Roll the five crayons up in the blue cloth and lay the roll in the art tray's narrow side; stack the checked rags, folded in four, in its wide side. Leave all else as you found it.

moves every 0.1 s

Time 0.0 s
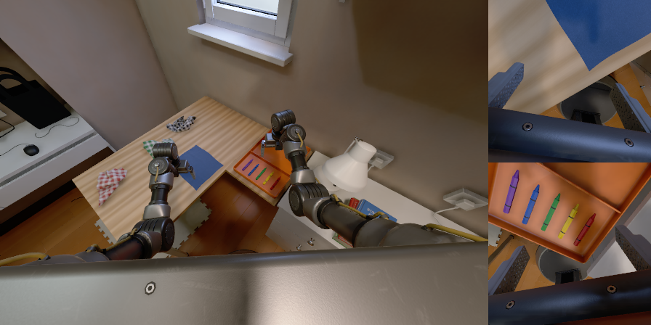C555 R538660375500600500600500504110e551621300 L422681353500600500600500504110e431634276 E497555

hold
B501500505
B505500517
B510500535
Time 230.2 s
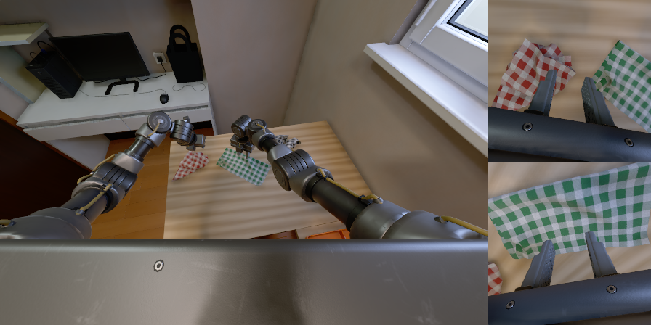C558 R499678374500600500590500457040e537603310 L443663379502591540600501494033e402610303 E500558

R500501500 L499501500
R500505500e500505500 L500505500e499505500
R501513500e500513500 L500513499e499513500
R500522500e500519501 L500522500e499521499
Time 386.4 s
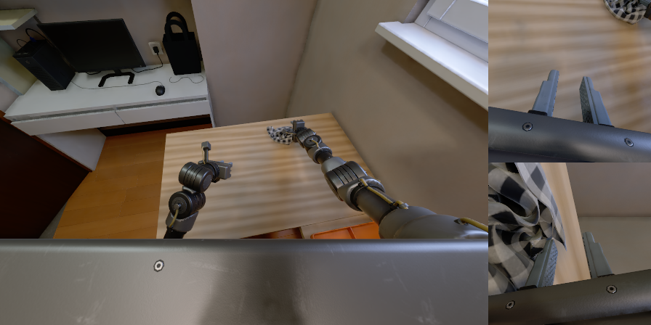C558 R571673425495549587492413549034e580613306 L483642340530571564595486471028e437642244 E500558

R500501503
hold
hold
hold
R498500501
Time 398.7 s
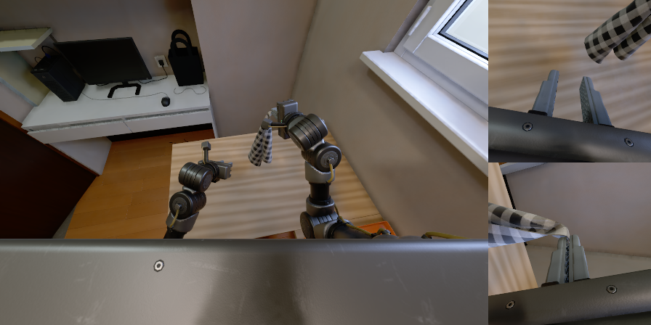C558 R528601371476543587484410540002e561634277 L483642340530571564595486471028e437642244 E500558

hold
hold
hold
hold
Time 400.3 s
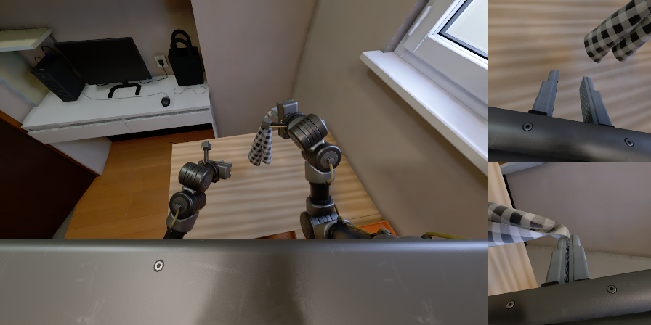C558 R528601371476543587483410540002e561634277 L483642340530571564595486471028e437642244 E500558

hold
hold
hold
hold
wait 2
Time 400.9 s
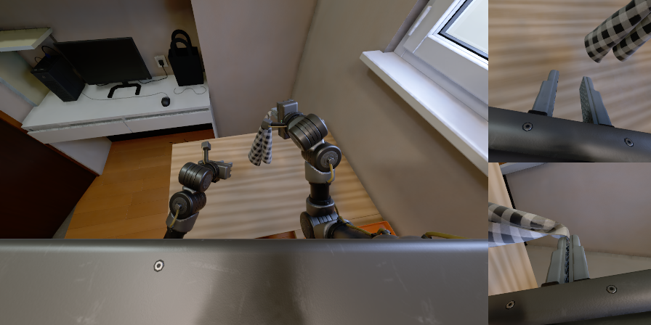C558 R528601371476543587483410540002e561634277 L483642340530571564595486471028e437642244 E500558

R499508501499500500500e511502496 Le501500500
R499516501498500500500e523502496 Le501500500
R499523501497500499500e536500499 Le500500500
R500526500496500499500e536498500
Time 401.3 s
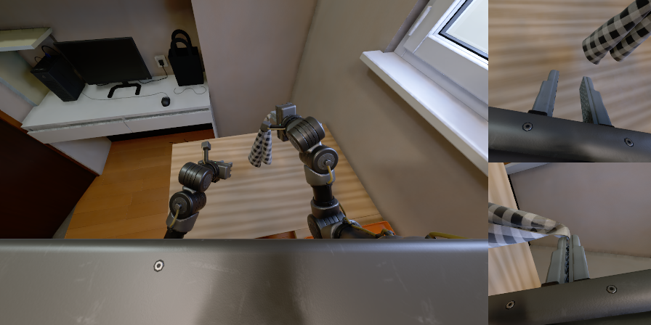C558 R528606372476545586483411542002e569634277 L483642340531571564595486471028e437642244 E500558

R499527495496499499500e519501493
R498523490496499499500e499506485
R497520482495499499500e486510479 Le500500500
R498518476495499499500e482510475
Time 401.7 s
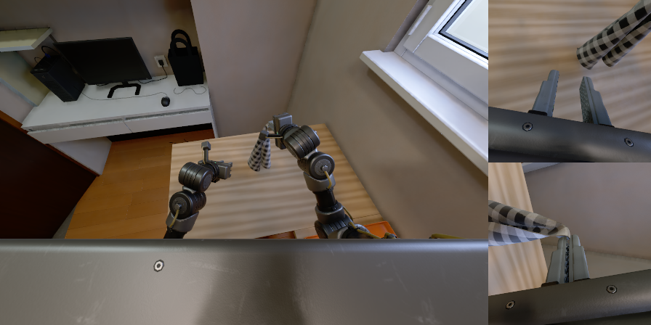C558 R527616368476551583481414547002e572636271 L483642340530571564595486471028e437642244 E500558

R501517473495499499500e478510471
R502517472495499499500e470509467
R501516471495499499500e463508462
R500516469496498499500e457505458
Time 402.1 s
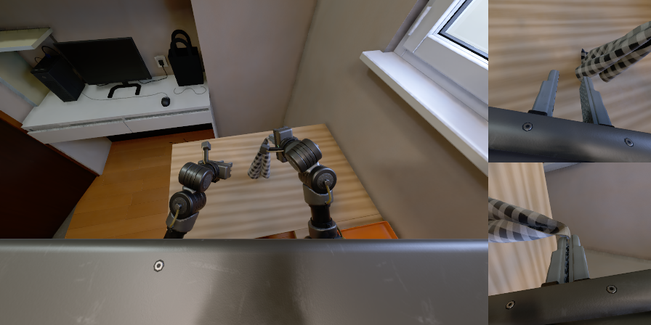C558 R527622358475556579480417552002e560640258 L483642340530571564595486471028e437642244 E500558

R499515468496498500500e460502456
R500514468496499500500e476501459
R501511474496499500500e495502469
R502507481497499500500e508502481
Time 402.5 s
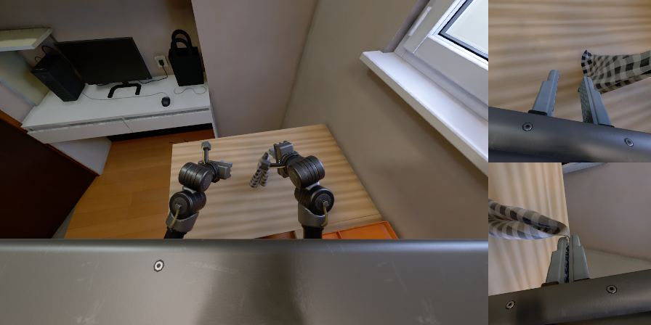C558 R527628345474561575478420557002e550641242 L483642340531571564594486471028e438642244 E500558

R501504490e508501490
hold
hold
hold
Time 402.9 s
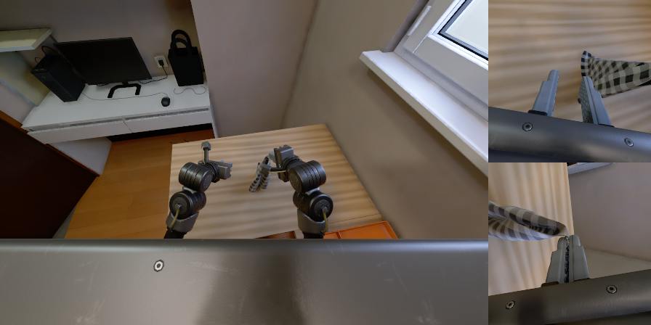C558 R527629342473562574478421558002e552641239 L483642340530571564595486471028e437642244 E500558

hold
hold
hold
hold
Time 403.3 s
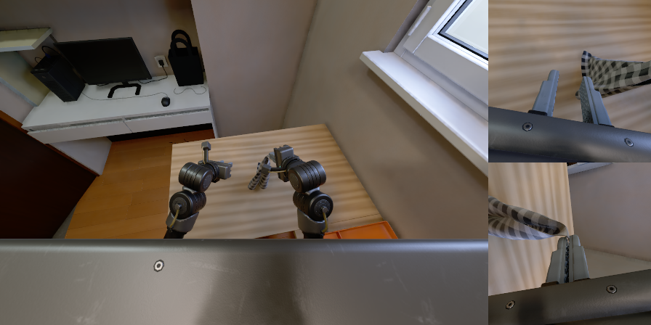C558 R527629342473562574478421558002e552641240 L483642340530571564595486471028e437642244 E500558

hold
hold
hold
hold
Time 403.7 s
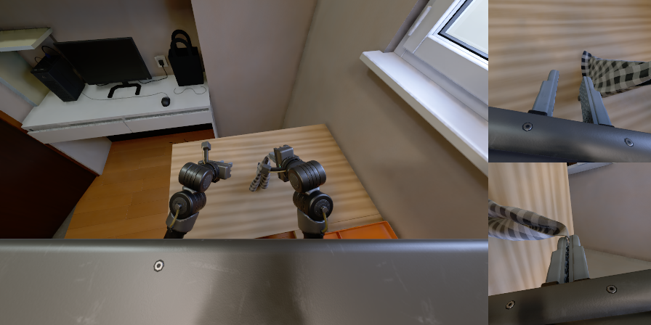C558 R527629342473562574478421558002e552641240 L483642340531571564595486471028e437642244 E500558

hold
hold
hold
hold
